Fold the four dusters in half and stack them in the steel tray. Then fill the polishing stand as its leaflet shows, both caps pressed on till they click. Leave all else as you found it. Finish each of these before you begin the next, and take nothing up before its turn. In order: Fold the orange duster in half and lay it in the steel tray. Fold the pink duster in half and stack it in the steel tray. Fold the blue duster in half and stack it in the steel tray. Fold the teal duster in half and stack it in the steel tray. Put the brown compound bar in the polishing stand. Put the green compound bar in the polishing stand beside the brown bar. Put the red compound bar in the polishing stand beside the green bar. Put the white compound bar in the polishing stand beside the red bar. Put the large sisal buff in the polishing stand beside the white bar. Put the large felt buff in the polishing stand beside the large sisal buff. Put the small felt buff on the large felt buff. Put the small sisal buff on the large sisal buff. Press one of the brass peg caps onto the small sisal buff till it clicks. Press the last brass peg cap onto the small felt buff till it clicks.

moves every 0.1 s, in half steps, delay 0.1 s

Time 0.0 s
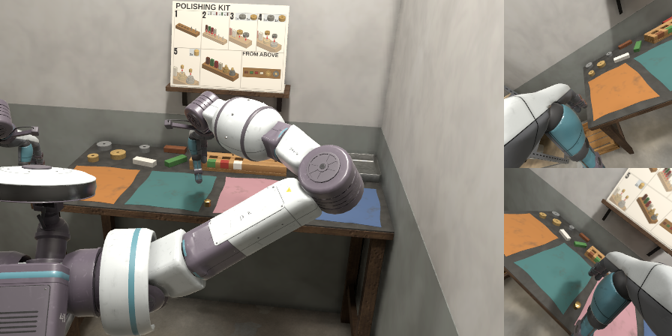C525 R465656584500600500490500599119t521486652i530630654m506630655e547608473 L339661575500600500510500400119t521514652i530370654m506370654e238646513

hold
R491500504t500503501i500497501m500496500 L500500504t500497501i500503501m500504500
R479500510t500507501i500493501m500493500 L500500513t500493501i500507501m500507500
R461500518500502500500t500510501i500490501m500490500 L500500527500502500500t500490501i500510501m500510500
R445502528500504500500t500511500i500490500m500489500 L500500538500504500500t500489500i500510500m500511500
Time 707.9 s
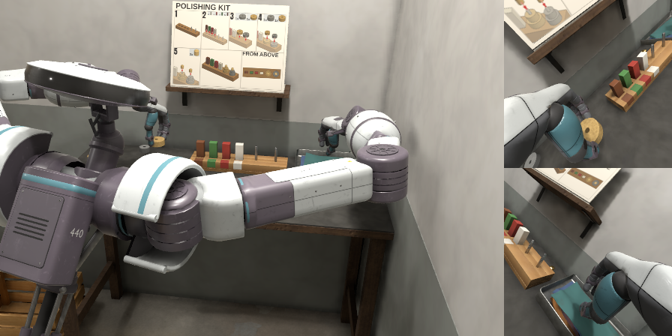C525 R575664651494593537472463588025t521535653i530580655m505581654e580615497 L420662659500600500460500408050t521480653i530410655m506410655e299600593

L568496490
L568496490e557480529
L567498487500498500500
L569498488
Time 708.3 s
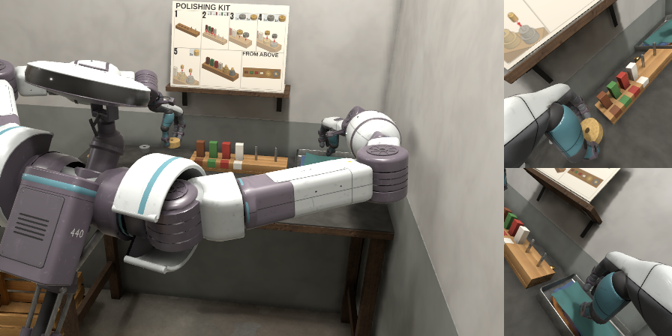C525 R575664652494593537472463588025t521535653i530580655m505581654e580615497 L435661656500600500461499408050t521480653i530410655m506410655e311597600

L571500489t501493499
L571498489e564484524
L571498489501498498500e563482521
L571496489
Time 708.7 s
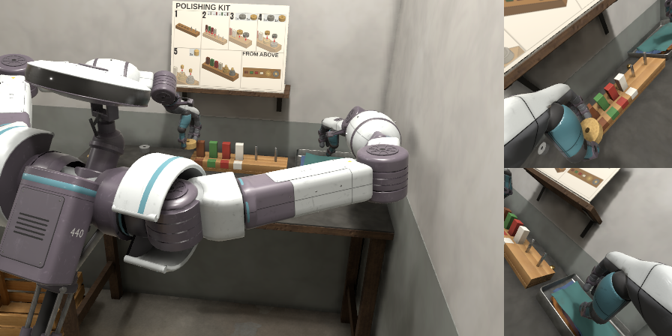C525 R575665652494593537472463588025t521535653i530580655m505581654e580615497 L450661653499600499462499408049t522480653i530410655m506410655e325594606

L571498489
L573498490e570490518
L572500492
L570500491502498501500
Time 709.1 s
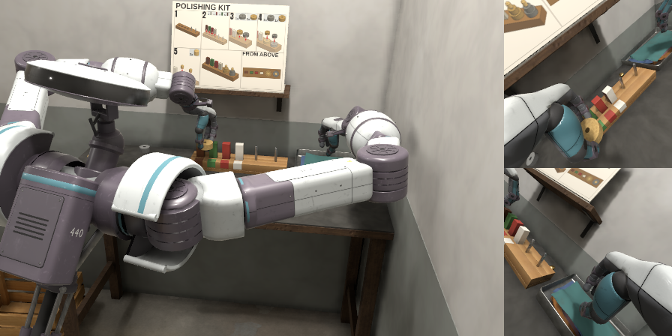C525 R575664652494593537472463588025t521535653i530580655m505581654e580614497 L466661651500600499462499407049t522480653i530410655m506410655e339592610

L569500493
L569500493e568490508
L571500494
L573498497501500498500
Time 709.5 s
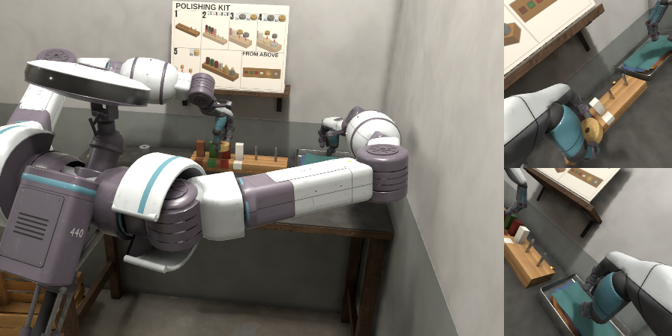C525 R575664652494593537472463588025t521535653i530580655m505581654e580614497 L481661649499600500463500407049t522480653i530410655m506410655e354591612

L577500504
L579500509e576498501
L575500516
L567498523
